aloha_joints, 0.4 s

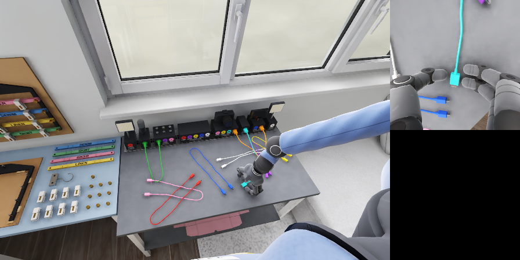R joints 69 65 -123 112 -33 -27 -72, 494 -390 5, 13 3 -99, -95 -28 -13, 30, tips 0 -27 159, 15 26 159, -15 25 159. Torso joints 893. Base. Head -16 49. Camera 129 37 962, 63 -21 -75, -28 -96 3
[1.196, 1.132, -2.144, 1.950, -0.574, -0.479, -1.264, 0.20, 0.000, -0.027, 0.159, 0.015, 0.026, 0.159, -0.015, 0.025, 0.159, 0.893, 0.000, 0.000, 0.000, -0.284, 0.851]

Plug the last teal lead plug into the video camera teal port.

[1.201, 1.138, -2.141, 1.961, -0.581, -0.483, -1.260, 0.21, 0.000, -0.028, 0.159, 0.015, 0.027, 0.160, -0.015, 0.027, 0.160, 0.893, 0.000, 0.000, 0.000, -0.284, 0.851]
